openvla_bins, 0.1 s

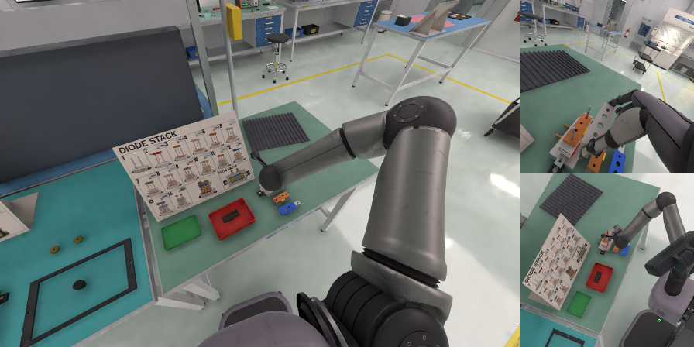R 71 0 675, -22 22 95, 87 -39 29, 56, tips 13 -7 104, 13 85 105, 6 38 53, -9 36 47. Base. Head -18 52. Camera 674, 0 -61 -79

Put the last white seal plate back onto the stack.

124 123 132 128 128 128 130 128 128 128 128 128 128 128 128 128 128 128 128 128 128 128 128 128
